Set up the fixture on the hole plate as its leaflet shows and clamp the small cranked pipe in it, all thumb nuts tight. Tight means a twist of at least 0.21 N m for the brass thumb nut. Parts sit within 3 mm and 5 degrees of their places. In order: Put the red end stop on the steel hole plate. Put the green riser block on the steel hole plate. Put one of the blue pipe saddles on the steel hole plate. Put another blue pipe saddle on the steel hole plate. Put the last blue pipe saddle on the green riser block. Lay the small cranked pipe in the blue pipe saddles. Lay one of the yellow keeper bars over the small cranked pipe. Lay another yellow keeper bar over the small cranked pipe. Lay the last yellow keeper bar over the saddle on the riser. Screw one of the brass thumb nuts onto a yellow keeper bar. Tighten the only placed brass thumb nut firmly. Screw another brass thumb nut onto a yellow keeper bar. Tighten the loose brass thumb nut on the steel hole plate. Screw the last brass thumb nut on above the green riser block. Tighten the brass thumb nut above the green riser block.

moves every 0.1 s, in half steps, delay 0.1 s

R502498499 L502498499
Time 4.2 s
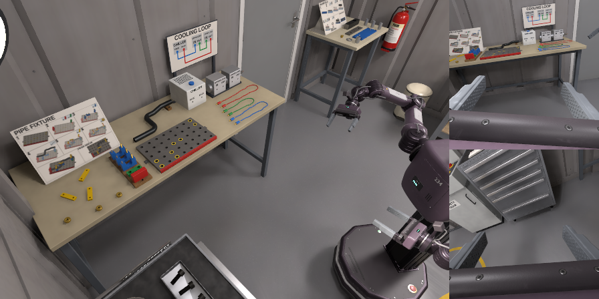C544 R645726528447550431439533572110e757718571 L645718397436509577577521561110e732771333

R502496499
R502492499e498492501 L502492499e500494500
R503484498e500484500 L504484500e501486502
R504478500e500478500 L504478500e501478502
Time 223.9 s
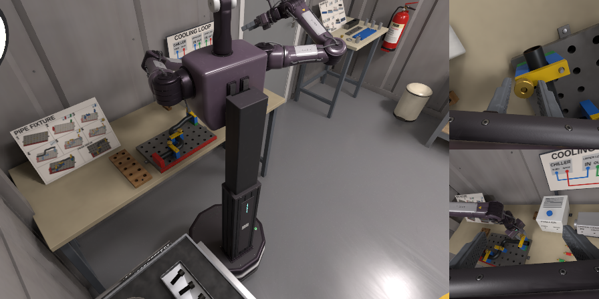C544 R526638622415550515535533587110e616630541 L445752602500600500547500412036e421646541

L498498497500392500500
L500498496500394500500
L500498496500394500500
L500498496500392500500
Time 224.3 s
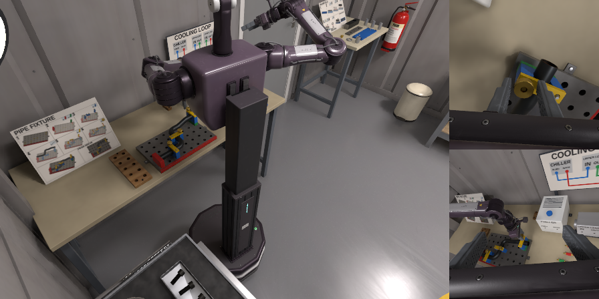C544 R526638622415550515535534587110e616630541 L445752602500600500597500475036e419652539

L501498497501394502500
L501498497501394502500
L500500496500394500500
L500500496500394500500
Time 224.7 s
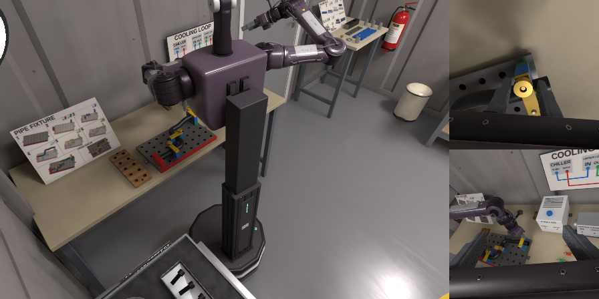C544 R526638622415550515535533587110e616630541 L445752602500600500584500554036e419658537

L498498497500394500500
L500498496500392500500
L500498496500392500500
L500498496500394500500
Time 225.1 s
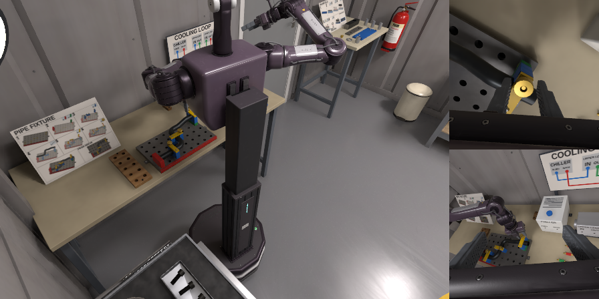C544 R526638622415550515535533587110e616630541 L445752602500600500516500599036e420663536

L501498497500394500500
L501498497500394500500
L500498496500394500500
L500500496500394500500
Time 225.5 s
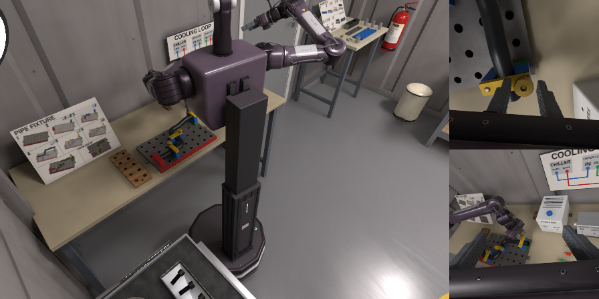C544 R526638622415550515535534587110e616630541 L445752602500600500439500579036e421667534

L498498497500394500500
L500498496500394500500
L500498496500392500500
L501498497500392500500
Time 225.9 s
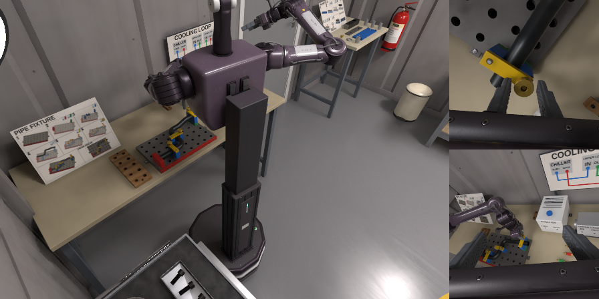C544 R526638622415550515535533587110e616630541 L445752602500600500400500508036e422671533

L501498497500392500500
L500498496500394500500
L500498496500402500500
L501498497500440500500
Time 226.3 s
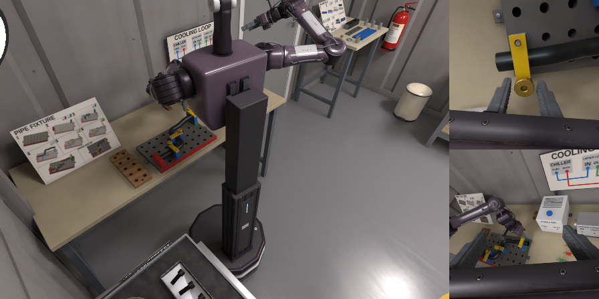C544 R526638622415550515535534587110e616630541 L445752602500600499420500441036e424673532

L501498497500480500500
hold
L500500496502500499464
hold
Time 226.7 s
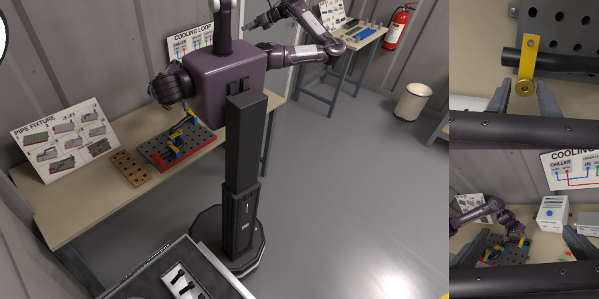C544 R526638622415550515535534587110e616630541 L445752602500600500431500427036e424674532

hold
hold
hold
hold
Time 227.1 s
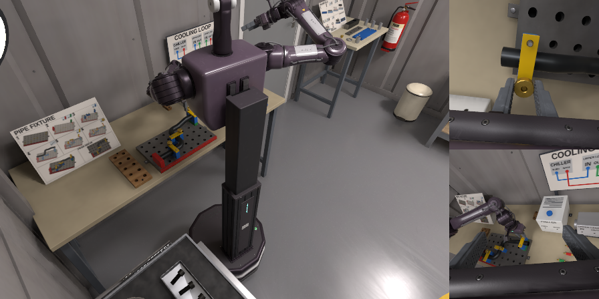C544 R526638622415550515535533587110e616630541 L445752602501600500431500427027e424674531

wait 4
L500496496
hold
hold
L500496496501544502500
L500496496501590502500
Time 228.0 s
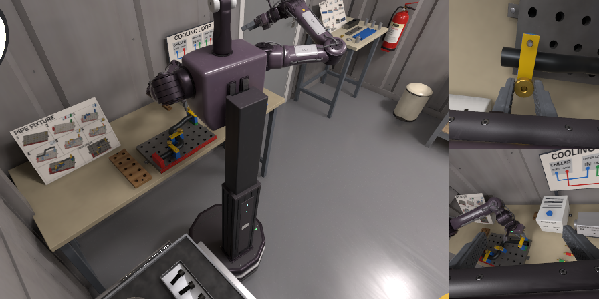C544 R526638622415550515535534587110e616630541 L445752602500600500428500431027e424674531

L500498496500602500500
L500498496500602500500e494474513
L500498496500604500500
L500498496501604502500
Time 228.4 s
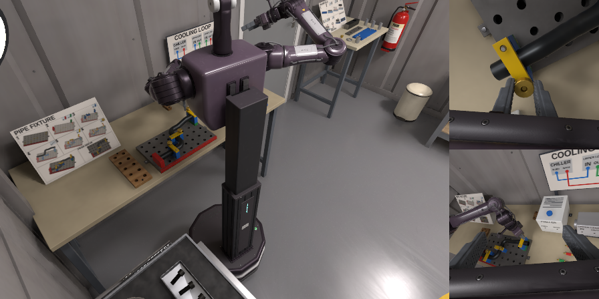C544 R526638622415550515535533587110e616630541 L445752602500600500400500492027e422671533

L500496496501602502500
L500498496500602500500
L498498497500602500500
L500498496503604501500
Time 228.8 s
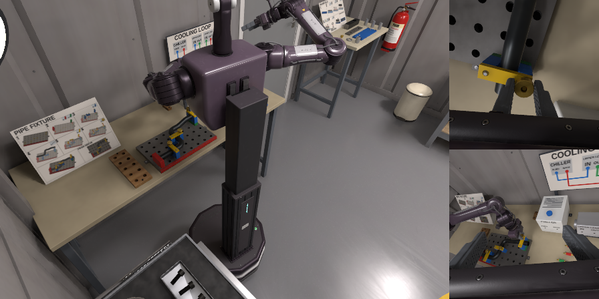C544 R526638622415550515535534587110e616630541 L445752602500600499432501573027e421666535

L500498496503604501500
L500498496500602500500
L501498497500602500500
L501498497501604502500
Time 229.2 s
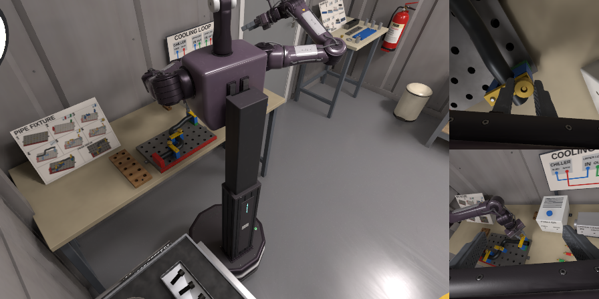C544 R526638622415550515535533587110e616630541 L445752602500600500495500600027e420664535

L500498496502604499500
L500498496502602499500
L500498496500602500500
L501498497500602500500
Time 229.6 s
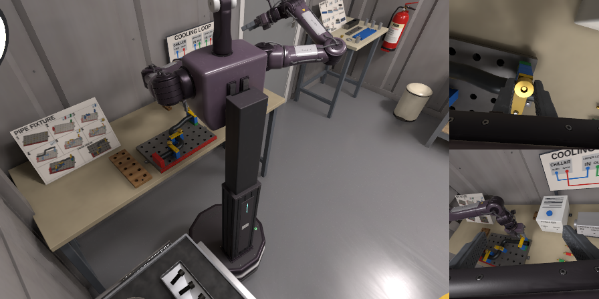C544 R526638622415550515535534587110e616630541 L445752602500600500575500566027e419659537

L500498496502604499500
L500498496502604499500
L501498497500602500500
L501498497500602500500
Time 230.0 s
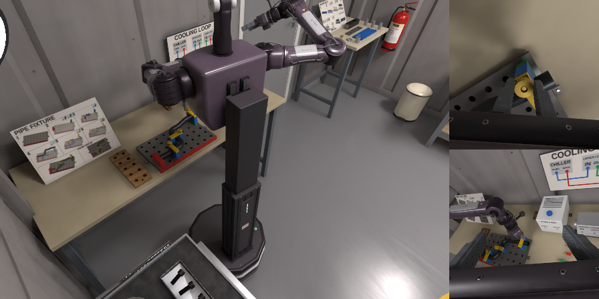C544 R526638622415550515535533587110e616630541 L445752602500600500600500493027e419654539

L501498497502604499500
L500498496502602499500
L500498496500602500500
L500498496500596500510
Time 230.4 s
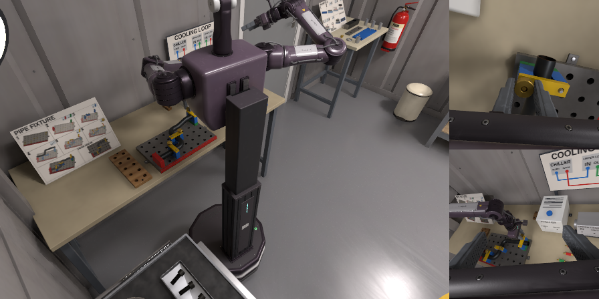C544 R526638622415550515535533587110e616630541 L445753602500600500572500431027e419650540

L500498496500560500500
hold
hold
hold
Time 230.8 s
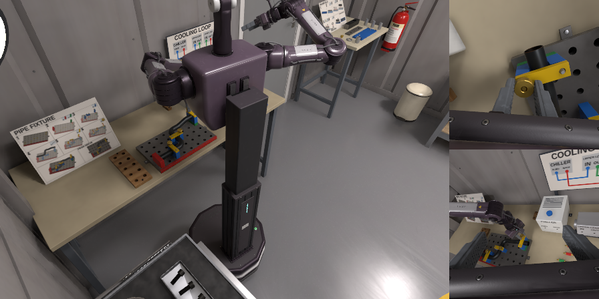C544 R526638622415550515535534587110e616630541 L445753602500600500533500406029e420646541

hold
L501498497500492500500
L501498497500454500500
L498498497500412500500
